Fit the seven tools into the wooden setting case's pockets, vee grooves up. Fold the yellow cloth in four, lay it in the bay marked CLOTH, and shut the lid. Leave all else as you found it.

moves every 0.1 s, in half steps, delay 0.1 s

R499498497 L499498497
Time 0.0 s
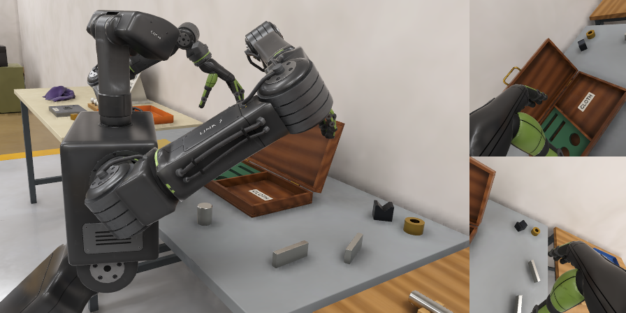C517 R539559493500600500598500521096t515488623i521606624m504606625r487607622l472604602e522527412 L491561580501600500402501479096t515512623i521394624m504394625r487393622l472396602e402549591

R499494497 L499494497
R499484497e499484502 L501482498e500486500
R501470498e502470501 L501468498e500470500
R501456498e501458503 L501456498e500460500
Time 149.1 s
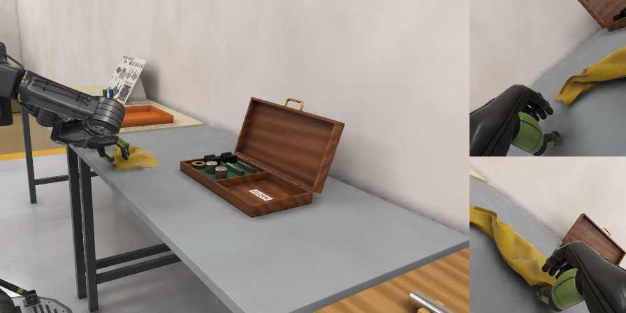C517 R399624631543587526574450546030t516524624i521569625m504570625r487568622l472569610e411569556 L367624683543586526427550454030t515476624i521431625m504431625r487430622l472428609e271575706

Rt499502500
Rr500501500
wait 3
R499496497 L499496497
R493484492 L492484494
R486470488 L485468490499500502500
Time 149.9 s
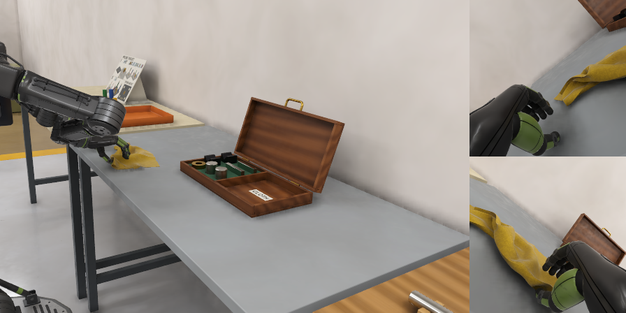C517 R399624631542587526574450546031t515524624i521570625m504570625r487570622l472572610e411569556 L367624683543586526426550454030t515476624i521431625m504431625r487430622l472428609e271575706

R482452487497500505500 L482450487496500507500
R484438488491500513500e511466496 L484438488491500513500
R496428494485502522500e516448495 L494426495487500522500
R511420505481502529500e520436487 L509420504483500530500
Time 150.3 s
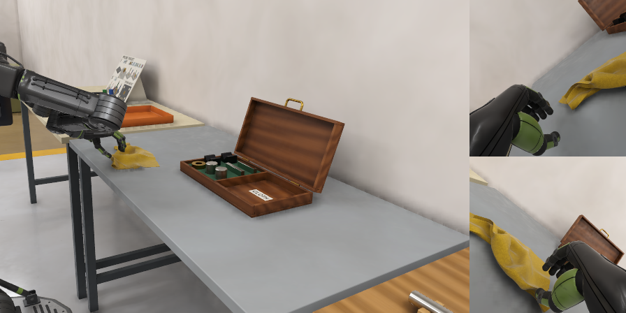C517 R395614629538589523576455547031t515524624i521570625m504570625r487570622l472572610e412565555 L363615681538589523424545453030t515476624i521431625m504431625r487430622l472428609e269570708

R534424521480500532500e519430480 L535424520480502532500
R556432532480500532500 L556432532480502532500
R562438537480500530500 L563438536480500530500
R558444536481500529500 L557444533481500529500e569458505
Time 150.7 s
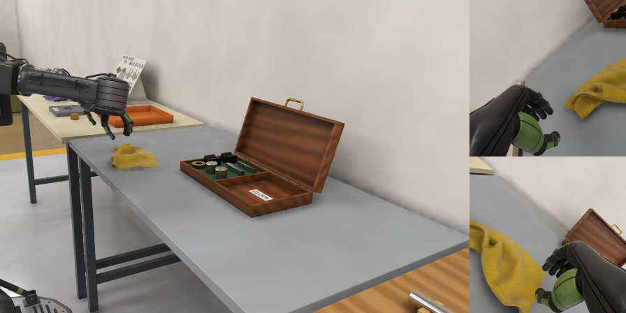C517 R402599632517598510584480551031t515524624i521570625m504570625r487570622l472572610e416551552 L370599685517598511416520449030t515476624i521431625m504431625r487430622l472428609e278559712

R541458525488500521500 L542456523486500520500e553466502
R522472513494500513500 L525472512492500512500
R507488504497500505500 L508488502496500504500
R503494499
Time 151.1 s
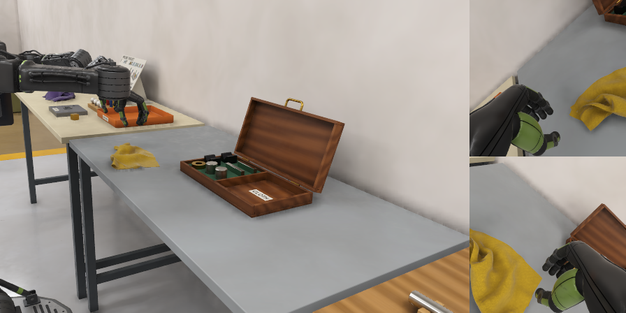C517 R411590638500600500585500552031t515524624i521570625m504570625r487570622l472572610e416544553 L379590690500600500415500448030t515476624i521431625m504431625r487430622l472428609e290552712

R499498497500500500500 L498498499500500500500
hold
hold
hold
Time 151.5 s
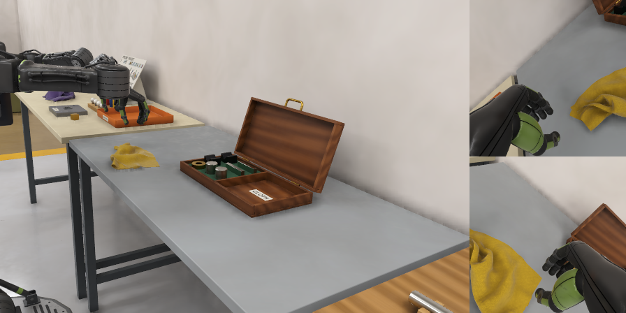C517 R411590638500600500585500552031t515524624i521570625m504570625r487570622l472572610e416544553 L379590690500600500415500448030t515476624i521431625m504431625r487430622l472428609e290552712

hold
R490512493t500497500i500502500m500503500r500503500l500503500 L511516492t500502500i500498500m500498500r500498500l500498500
R479528488500502500500 L523534489500498500500
R471548481t500498500i500502500 L537552485500496500500
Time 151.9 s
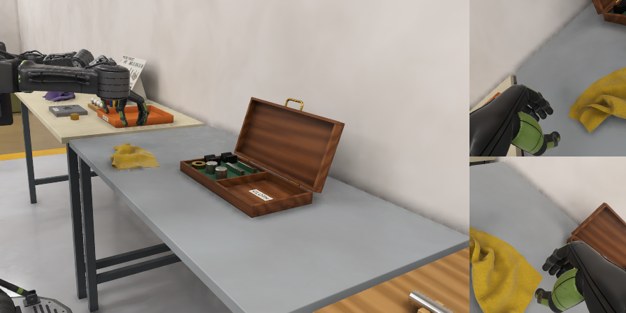C517 R410592638500600500585500552033t515523624i521571625m504571625r487572622l472574610e416544553 L381592689500600500415500448032t515476624i521430625m504430625r487429622l472427609e291553712

R462560477500504500500e498532499 L546562483
R459566475e496532504 L550570480500496500500
R458564477500504500500 L546568480
R460562478500504500500 L531560487
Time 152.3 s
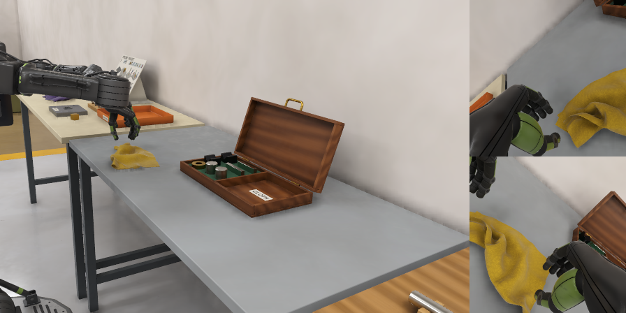C517 R401607633500600500587500550036t515521624i521572625m504573625r487573622l472575610e416553553 L392608686500600499416499445034t515477624i521429625m504429625r487428622l472426609e302562707

R464558482500504500500 L518552491501498498500
R477552488 L509548496e509518491
R488546492 L502544496
R496540496 L498534499
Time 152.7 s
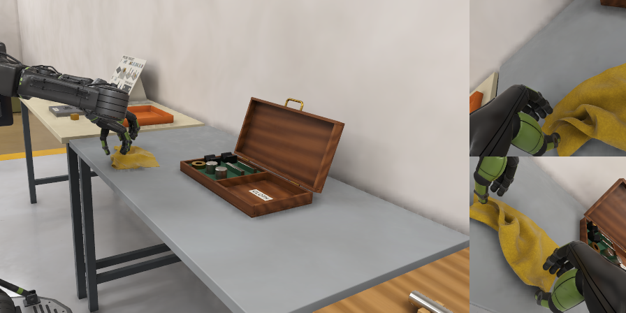C517 R396617631500600500588500548036t515521624i521572625m504573625r487573622l472575610e414559554 L395618684500600500417500444034t515478624i521429625m504429625r487428622l472426609e305566705

R499536497 L498524499
R498528499e497510501 L498516499
R498520499 L498512499
R498514499 L498506499
